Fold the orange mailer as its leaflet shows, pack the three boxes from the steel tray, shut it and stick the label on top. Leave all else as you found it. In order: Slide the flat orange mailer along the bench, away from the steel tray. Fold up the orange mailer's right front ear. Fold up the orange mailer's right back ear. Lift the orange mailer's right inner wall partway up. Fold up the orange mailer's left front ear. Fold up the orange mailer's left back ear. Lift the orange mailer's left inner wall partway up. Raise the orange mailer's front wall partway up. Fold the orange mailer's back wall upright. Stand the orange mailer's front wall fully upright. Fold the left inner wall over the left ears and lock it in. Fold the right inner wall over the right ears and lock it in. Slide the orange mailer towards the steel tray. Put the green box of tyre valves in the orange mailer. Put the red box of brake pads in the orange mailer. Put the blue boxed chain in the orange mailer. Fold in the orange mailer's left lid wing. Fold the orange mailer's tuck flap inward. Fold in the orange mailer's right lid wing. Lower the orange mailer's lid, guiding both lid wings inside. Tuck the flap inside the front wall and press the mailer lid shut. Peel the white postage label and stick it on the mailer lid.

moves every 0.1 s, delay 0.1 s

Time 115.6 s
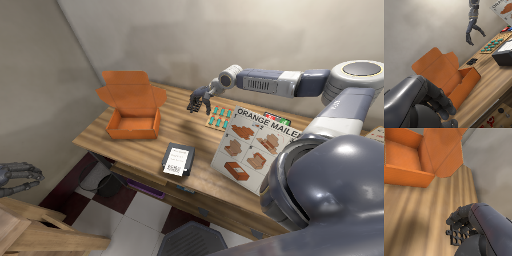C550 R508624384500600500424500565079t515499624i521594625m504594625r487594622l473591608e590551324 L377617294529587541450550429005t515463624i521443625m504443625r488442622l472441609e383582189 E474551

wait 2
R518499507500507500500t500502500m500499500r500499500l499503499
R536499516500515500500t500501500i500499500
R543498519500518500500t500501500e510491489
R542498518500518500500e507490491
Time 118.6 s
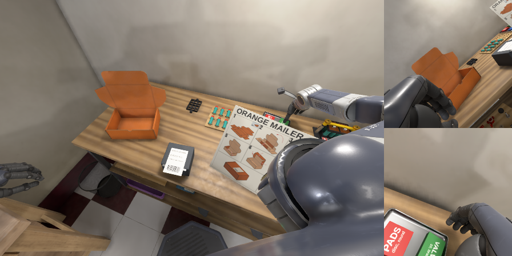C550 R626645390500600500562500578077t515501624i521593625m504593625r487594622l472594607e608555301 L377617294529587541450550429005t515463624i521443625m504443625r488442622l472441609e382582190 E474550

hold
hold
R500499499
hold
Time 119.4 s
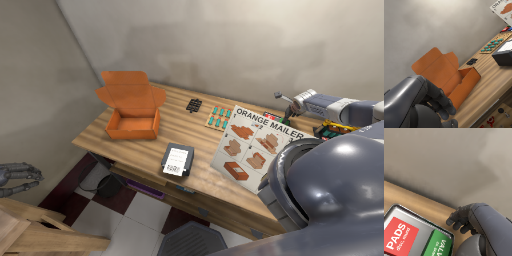C550 R625649391500600500562500578077t515501624i521593625m504593625r487594622l472594607e608558302 L377617294529587541450550429005t515463624i521443625m504443625r488442622l472441609e382582189 E474550

R498513498e500514499
R497506495e500502500
R496500493e501496498
R495500492
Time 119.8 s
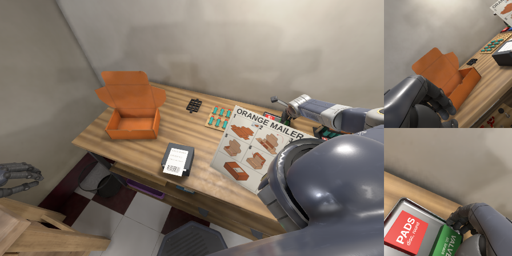C550 R623654390500600500562500578077t515501624i521593625m504593625r487594622l472594607e608563301 L377617294529587541450550429005t515463624i521443625m504443625r488442622l472441609e382582189 E474550

R496501494
R498505498
R501505501
hold
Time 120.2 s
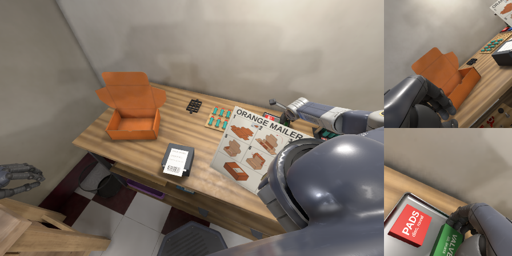C550 R622656388500600500562500578077t515501624i521593625m504593625r487594622l472594607e609564300 L377618294529587541450550429005t515463624i521443625m504443625r488442622l472441609e382583190 E474550

hold
hold
Rt500506500i500495500m500495500r500495500l500495502
hold
Ri500495500m500495500
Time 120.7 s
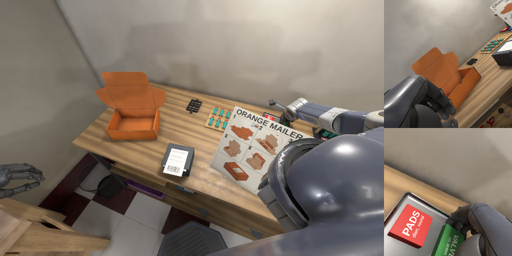C550 R622657388500600500562500578076t515501624i521592625m504592625r487593622l472594608e608564300 L377618294529587541450550429005t515463624i521443625m504443625r488442622l472441609e382583190 E474550

Rt500505500i500495500m500495500r500495500l500495500
Rt499500500i500495500m501500500r500495500l500496500
Rt500504500i500499500m500499500r500495500l500497500
Rt500511500i500497500m500499500r500499500
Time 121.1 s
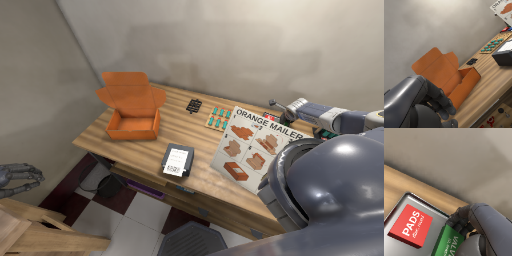C550 R622657388500600500562500578067t515505624i521587625m504587625r487587622l473586609e608564300 L377618294529587541450550429005t515463624i521443625m504443625r488442622l473441609e382583190 E474550

Rt501518500i500495500m500497500
Ri500494500
Rt500516499i500492500m500495499l500498500
Ri500491500
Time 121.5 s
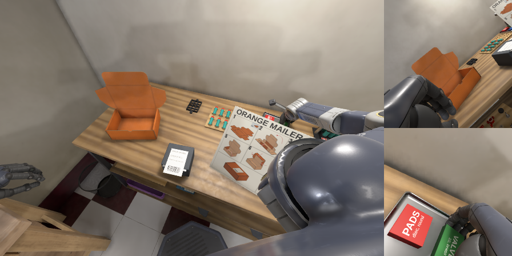C550 R622657388500600500562500578065t516508625i521587625m504588625r487588622l473584609e608564300 L377618294529587541450550429005t515463624i521443625m504443625r488442622l472441609e382583190 E474550

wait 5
R499499499
hold
hold
hold
R500488499
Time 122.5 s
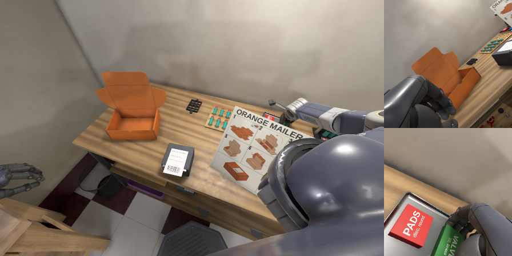C550 R622657388500600500562500578065t516508624i521587625m504587625r487588622l473583609e608564300 L377618294529587541450550429005t515463624i521443625m504443625r488442622l472441609e382583190 E474550

R500476499
R501462499
R499453499t499515499m500495500r501498500e502470492
R492455501500498501500e499469496
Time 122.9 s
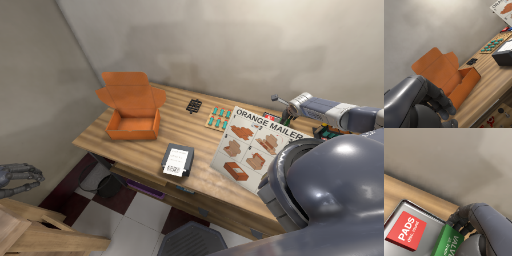C550 R622648388501600500562500578065t516508624i521587625m504587625r487588622l473583609e609559298 L377618294529587541450550429005t515463624i521443625m504443625r488442622l472441609e382583189 E474550

R482463505500495501500e498478498
R470475510500490500500e497488503
R459486513500485500500e495493509
R453492516500483500500
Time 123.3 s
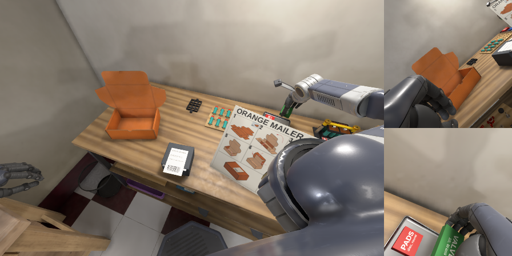C550 R614631391500600500555500583065t515508624i521587625m504588625r488588622l473583609e609548297 L377617294529587541450550429005t515463624i521443625m504443625r488442622l472441609e382582190 E474550

R452492516500482500500
R451493515500482500500
R452493516500483500500e490499517
R452493516500483501500
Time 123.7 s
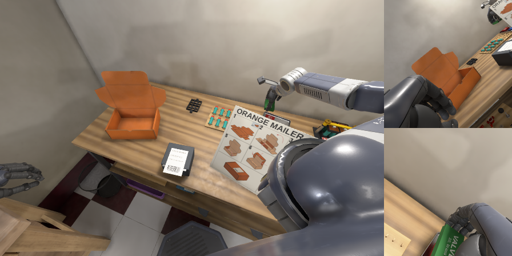C550 R593628398501600500531500595065t515508624i521587625m504588625r488588622l473583609e606547302 L377617294529587541450550429005t515463624i521443625m504443625r488442622l472441609e382582189 E474550

R452492515500483501500
R452494512500483500500
R453494508501483500500e488503518
R454495502501483501500e490502514
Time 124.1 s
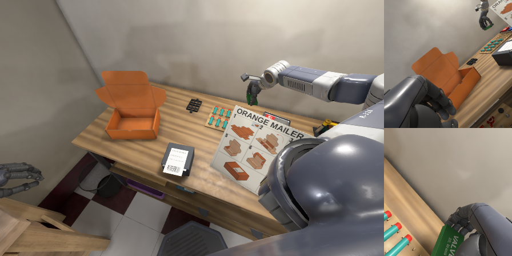C550 R572625405500600500505500600065t515508624i521587625m504588625r488588622l473583609e601548310 L377617294529587541450550429005t515463624i521443625m504443625r488442622l472441609e382582189 E474550

R455495497500483501500e492503511
R455496490500483500500e494503508
R456498485500483500500e495501506
R456498481500482500500e496502505
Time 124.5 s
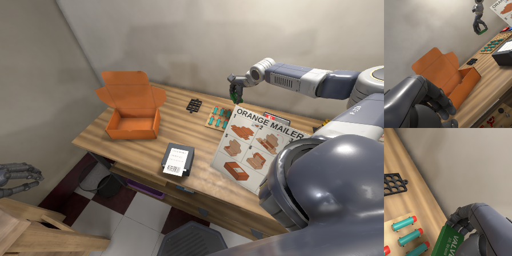C550 R551623404500600500479500598065t515508624i521587625m504588625r488588622l473583609e598549315 L377617294529587541450550429005t515463624i521443625m504443625r488442622l472441609e382582189 E474550

R456498479500482500500e496502505
R457499478500483501500e495502506
R457499478500483501500
R457499478500483500500
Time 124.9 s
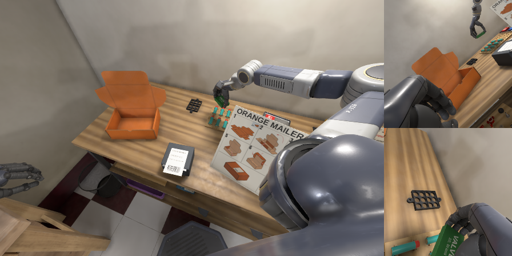C550 R532623395500600500454500589065t515508624i521587625m504588625r488588622l473583609e596549317 L377617294529587541450550429005t515463624i521443625m504443625r488442622l473441609e382582189 E474550

R457499478500483500500e490504511
R457498478500483500500e487503513
R457499478500483500500e484505515
R457499478500483501500e482507516
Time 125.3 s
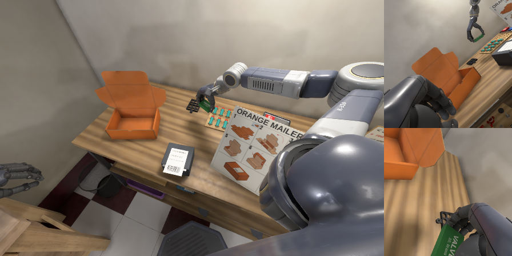C550 R513622386500600500432500574065t515508624i521587625m504588625r488588622l473583609e592551322 L377617294529587541450550429005t515463624i521443625m504443625r488442622l472441609e382582189 E474550

R457499478500483501500e481508516
R457499480500483500500e478509517
R456500484500483500500e473512519
R455502489501484500500e470512519
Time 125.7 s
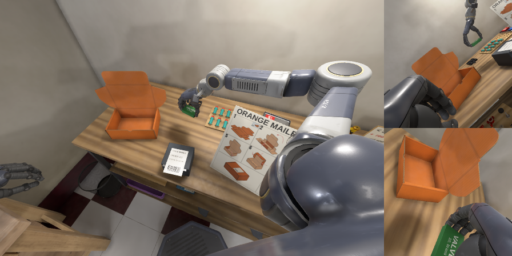C550 R493622377500600500415500553065t515508624i521587625m504588625r488588622l473583609e584554329 L377617294529587541450550429005t515463624i521443625m504443625r488442622l472441609e383582189 E474550

R455504494502485500500e465510519
R454505500503486500500
R453506505505488500500
R453507510506488499500
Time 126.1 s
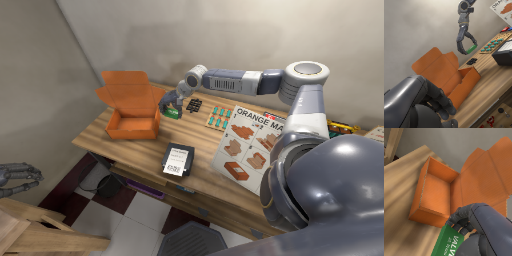C550 R473624374501600503405500532065t515508624i521587625m504588625r488588622l473583609e569559337 L377617294529587541450550429005t515463624i521443625m504443625r488442622l472441609e383582189 E474550

R453508512506488499500e450512511
R453509513505489500500
R453508514505489500500
R453508514506488499500
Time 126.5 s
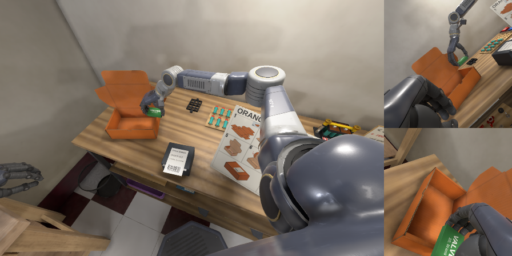C550 R451627380501599511401499514065t515508624i521587625m504588625r488588622l473583609e547565341 L377617293529587541450550429005t515463624i521443625m504443625r488442622l472441609e383582189 E474550

R457507512506489499500t501515499r499498500
R474504507503493500500
R493501502
hold
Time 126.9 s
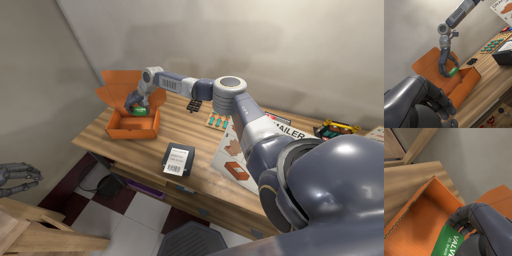C550 R434631385500599517400501499065t516508624i521587625m504587625r487588622l473583609e526571339 L377617293529586541450550429005t515463624i521443625m504443625r488442622l472441609e383582189 E474550

R504499500501501501500
hold
R501499499
R500501499
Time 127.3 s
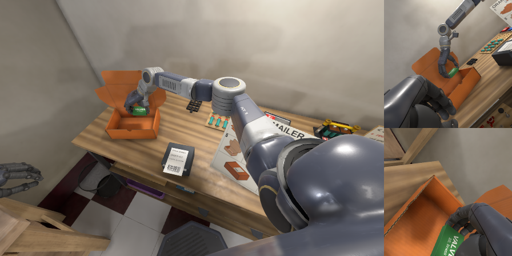C550 R434631385500598517400500499065t516508624i521587625m504587625r487588622l473583609e526571339 L377617293529587541450550429005t515463624i521443625m504443625r488442622l472441609e383582189 E474550

R500516501e492506497
R501531502
R501537500
R501535500
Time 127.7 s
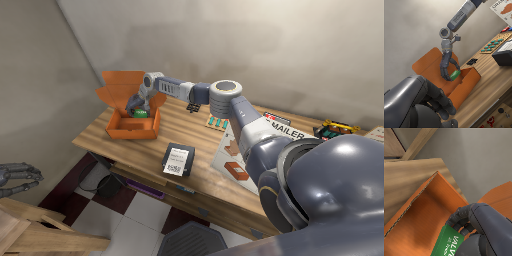C550 R433639386500598517400500499065t516508624i521587625m504587625r487588622l473583609e524574338 L377617293529586541450550429005t515463624i521443625m504443625r488442622l472441609e383582189 E474550

R501530499
R502524499t499515499r501498500
R502517499
R502511499t499511500i500493500m501496500
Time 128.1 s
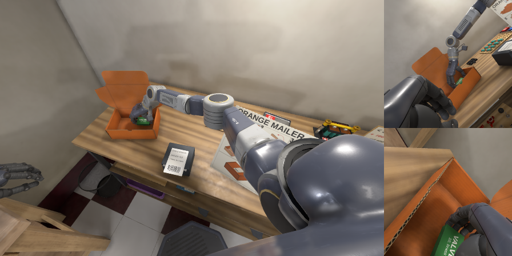C550 R433653386500599517400500499065t516508624i521587625m504587625r487588622l473583609e520582335 L377617293529586541450550429005t515463624i521443625m504443625r488442622l472441609e383582189 E474550

R501505499t500504500i500498500m500499500r500499500
Rt500499500i500501500m500501500r499501500l500501500
Rt501498500i500503500m500502500r499502500l500503500
Rt500497500i500504500m500504500r499504500l500504500
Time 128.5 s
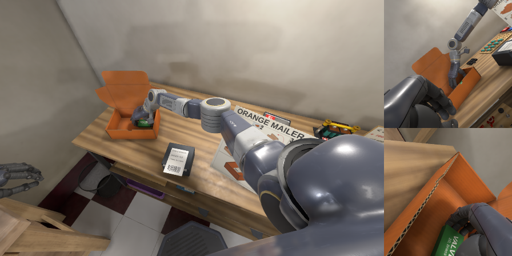C550 R433656386500598517400500499067t515506624i521588625m504588625r487588622l473584609e518584334 L377617293529586541450550429005t515463624i521443625m504443625r488442622l472441609e383582189 E474550

Rt500497500i500504500m500504500r500505500l501502500
Rt500496500r500503500l500503500
Ri500501500m500501500r501501500l500506498
Rt500499500
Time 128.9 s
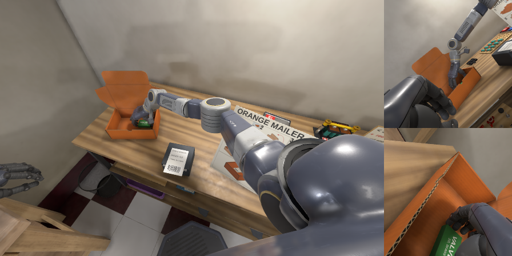C550 R433656386500598517400500499074t516503624i521592625m504592625r487593622l473588609e518584334 L377617293529586541450550429005t515463624i521443625m504443625r488442622l472441609e383582189 E474550

hold
hold
hold
Rt499500500
R503499498l500501500
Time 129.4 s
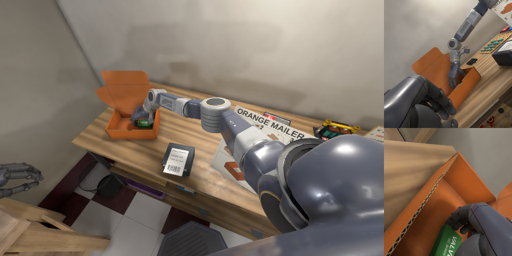C550 R433656386500598517400500499076t516502624i521592625m504592625r487592622l473593607e518584334 L377617293529586541450550429005t515463624i521443625m504443625r488442622l472441609e383582189 E474550

hold
Rl500500501
Rl500499500
hold
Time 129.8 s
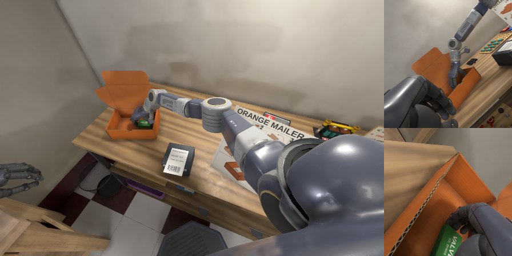C550 R434656386500598517400500499076t515501624i521592625m504592625r487592622l473593608e519584334 L377617293529586541450550429005t515463624i521443625m504443625r488442622l472441609e383582189 E474550

R502495499
R502476499l500499501e506485507
R502456499
R505449498l500499501
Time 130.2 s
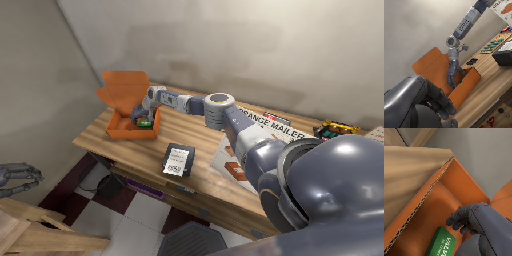C551 R434649386500598518400500499076t515501624i521592625m504592625r487592622l473593608e521582335 L377617293529586541450550429005t515463624i521443625m504443625r488442622l472441609e383583189 E474550

R510453496t500504500i500495500m500496500r500496500l500496501
R523463493498505500500t500505500m500495500l500495501e532476510
R536475490496510501500i500495500m500495500r500495500e544478509
R546484487494511501500t500501500i500499500m499500500r500496500
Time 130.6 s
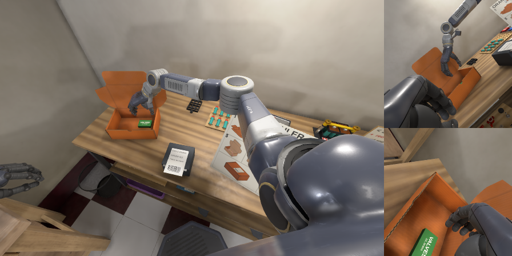C550 R441631384500599516400500505068t515505624i521588625m504589625r487589622l474586610e532570340 L377617293529586541450550429005t515463624i521443625m504443625r488442622l472441609e383583189 E474550

R550489484494512501500t500505500i500497500m500499500
R551490483494512501500t500502500i500498500m500498500
R551490484494512501500t500504500i500497500m500498500e549485491
R550491487494512501500t500500499i500499500m500498500e546484488
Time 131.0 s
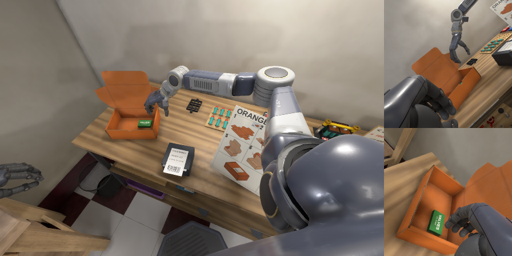C550 R462626377501600508403499523063t515508624i521585625m504587625r487586622l474584610e556563340 L377617293529586541450550429005t515463624i521443625m504443625r488442622l472441609e383583189 E474550

R549492491495512501500t500499500e542488485
R549494496496513501500t500499500i500501500e538489483
R549495502497515500500
R548496509498516500500
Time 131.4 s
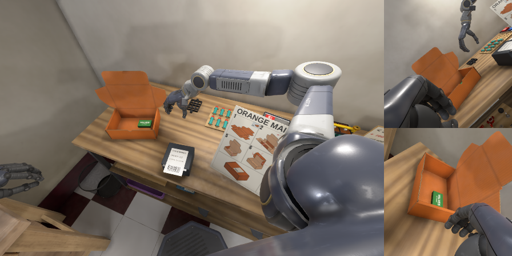C550 R483623374500600502409499542062t515508624i521585625m504586625r487586622l474584610e576556334 L377617294529586541450550429005t515463624i521443625m504443625r488442622l472441609e383582189 E474550

R547498514499517500500e526490482
R546500518499518500500
R546500520500518500500
R546500522500518500500e514494487
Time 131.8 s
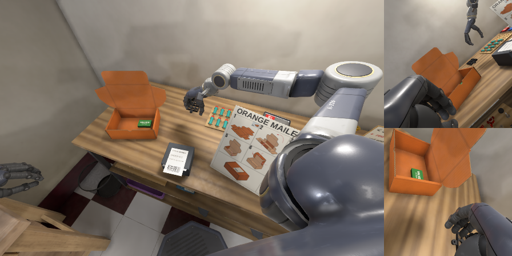C550 R504622381500600500424500564062t515508624i521585625m504586625r487586622l474584610e588553325 L377617294529587541450550429005t515463624i521443625m504443625r488442622l472441609e383582189 E474550

R546500522500518499500e512492488
R546500521500518499500e511496489
R546500521500518500500e509495490
R545500521500517500500
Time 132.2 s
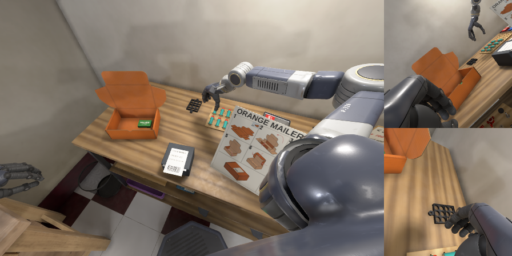C550 R524623391500600500444500583062t515508624i521585625m504586625r487586622l474584610e594551319 L377617294529587541450550429005t515463624i521443625m504443625r488442622l472441609e383582189 E474550

R545499521501517500500
R546500521501518500500e504497495
R546500520500518499500
R546501517500518499500
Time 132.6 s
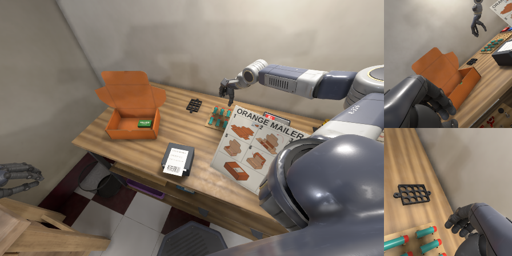C550 R544623401500600500468500595062t515508624i521585625m504586625r487586622l474584610e598549315 L377617294529587541450550429005t515463624i521443625m504443625r488442622l472441609e382582189 E474550

R546503513500518500500
R546504508500518500500e504497494
R547505504501518500500e504496494
R547506498501518500500e506498492
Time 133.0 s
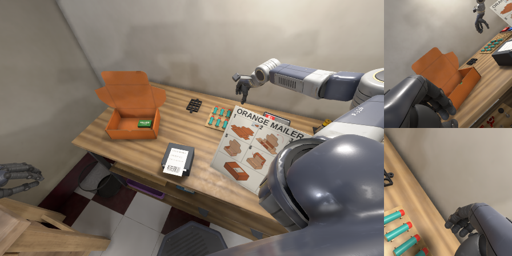C550 R564624406500600500496500600062t515508624i521585625m504586625r487586622l474584610e599549313 L377617294529587541450550429005t515463624i521443625m504443625r488442622l472441609e382582189 E474550

R547508493500518500500e507498490
R548509490500518499500
R548509489500518499500
R547510488500518500500
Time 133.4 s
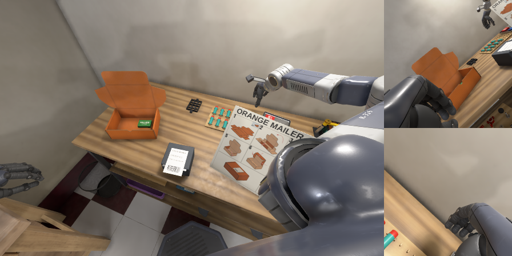C550 R585628404500600500523500597062t515508624i521585625m504586625r487586622l474584610e603548309 L377617294529587541450550429005t515463624i521443625m504443625r488442622l472441609e382582189 E474550

R547511488500517500500e506505492
R544514489500517500500e504505494
R537518491500515500500e502510499
R523531494500509499500e500518503
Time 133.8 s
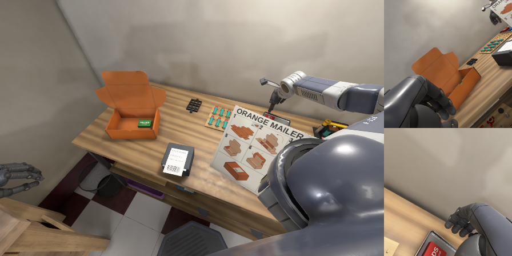C550 R605634399499600500548500588062t515508624i521585625m504586625r487586622l474584610e605551305 L377617294529587541450550429005t515463624i521443625m504443625r488442622l472441609e382582189 E474550

R510540497e498524506
R502528499e497516506
R500509499
hold
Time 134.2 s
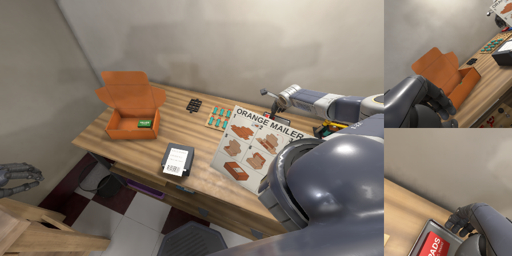C551 R609647398500600500552500585062t515508624i521585625m504586625r487586622l474584610e605558306 L377617294529587541450550429005t515463624i521443625m504443625r488442622l472441609e382582189 E474550

hold
hold
hold
R499500500
R498500500
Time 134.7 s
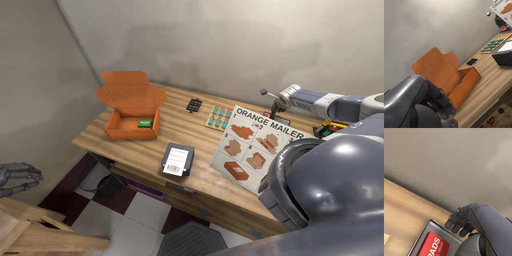C550 R610647398500600500552500585062t515508624i521585625m504586625r487586622l474584610e605558306 L377617294529587541450550429005t515463624i521443625m504443625r488442622l472441609e382582189 E474550

hold
hold
hold
R500510498
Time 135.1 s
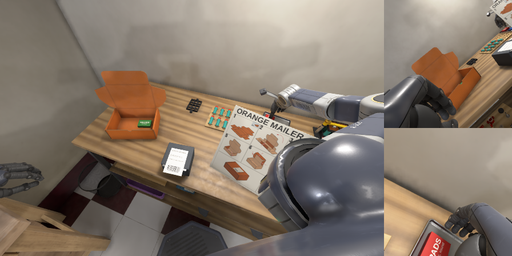C550 R609647398500600500552500585062t515508624i521585625m504586625r487586622l474584610e605558307 L377617294529587541450550429005t515463624i521443625m504443625r488442622l472441609e382582189 E474550

R500520498
R500521499
R500516499
R500508499
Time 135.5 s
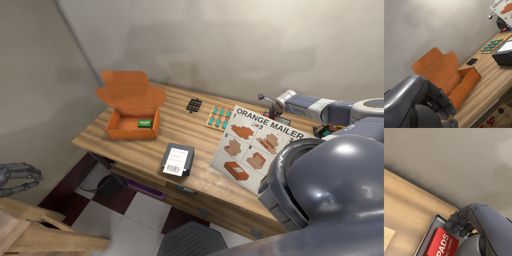C550 R609655398500600500552500585062t515508624i521585625m504586625r487586622l474584610e604563307 L377617294529587541450550429005t515463624i521443625m504443625r488442622l472441609e382582189 E474550

hold
R500499499
Rt500505500i500496500m500496500r500496500l499502499
Ri500495500m500495500r500495500l499502499
Rt500505500i500495500m500495500r500495500l499502499
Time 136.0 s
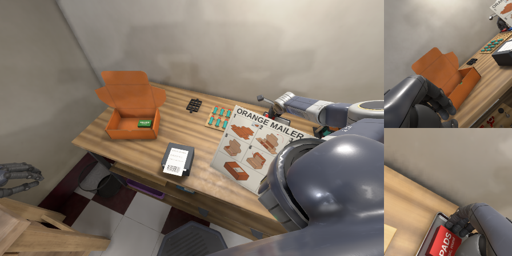C550 R609656398500600500552500585061t515509624i521585625m504585625r487585622l474584611e604565308 L377617294529587541450550429005t515463624i521443625m504443625r488442622l472441609e382582189 E474550

Rt500505500i500495500m500495500r500495500l499503498
Rt500504500i500495500m500495500r500495500l499503498
Rt500504500i500495500m500495500r500495500l499503498
Rt500499500i500495500m500494500r500495500l499508498
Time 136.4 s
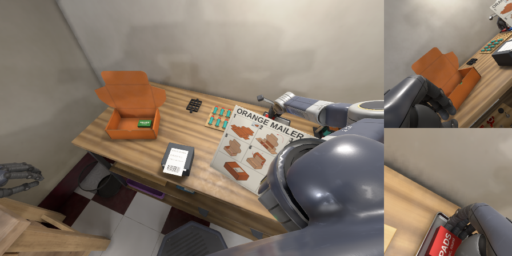C550 R609656398500600500552500585049t515515624i521578625m504578626r487579622l474583611e604565308 L377617294529587541450550429005t515463624i521443625m504443625r488442622l472441609e382582189 E474550

Rt500503500i500499500m500499500r500495500
Rt500510499i500498500m500499499r500497500
Rt501517498i500496499
Ri500495499m500498499
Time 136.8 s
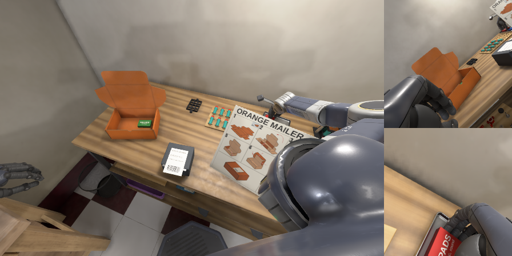C550 R609656398500600500552500585047t515514625i521576625m504576626r487575622l473590609e604565308 L377617294529587541450550429005t515463624i521443625m504443625r488442622l472441609e382582189 E474550

Rt500516498i500492499m500495499r500497499
hold
hold
R500487499r500498499e501490499
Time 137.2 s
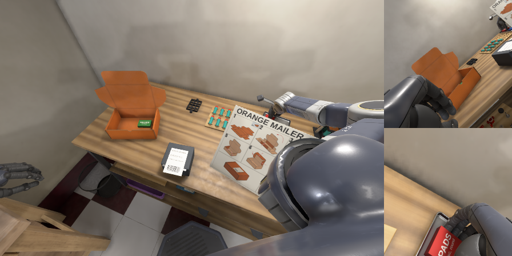C550 R609656398500600500552500585045t516517625i521577625m504576625r487575622l473590609e604565308 L377617294529587541450550429005t515463624i521443625m504443625r488442622l472441609e382582189 E474550

R500474499t499515497e503481498
R500460499e504475493
R498451499e504472491
R490454501500497500500e501472494
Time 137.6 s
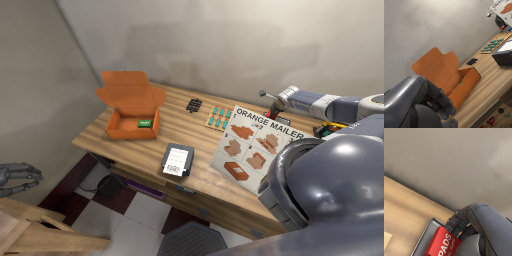C550 R609646398500600500552500585045t516516624i521576625m504576625r487576621l473590609e605558306 L377617294529587541450550429005t515463624i521443625m504443625r488442622l472441609e382582189 E474550

R479464503500493500500
R467477507500488501500
R458486509499483501500
R453490510500482500500e493498511
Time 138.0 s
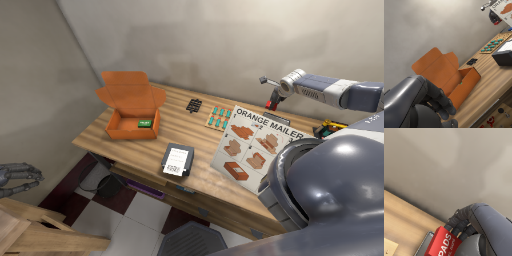C550 R600630400500600500543500590045t515516624i521576625m504576625r487576621l473591609e605549305 L377617294529587541450550429005t515463624i521443625m504443625r488442622l472441609e382583190 E474550

R452491511500482500500e491497513
R452492510500482500500e491500513
R452491509500482500500e491502513
R452492505500481500500e491503513
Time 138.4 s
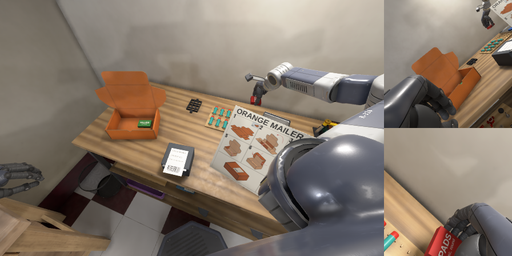C550 R579626405500600500517500599045t515516624i521576625m504576625r487576621l473591609e602548310 L377617294529587541450550429005t515463624i521443625m504443625r488442622l472441609e382583189 E474550

R453493501500482501500e492503511
R454495495500482501500e494503508
R454496490501482500500e494502508
R454497485501482500500e495501506
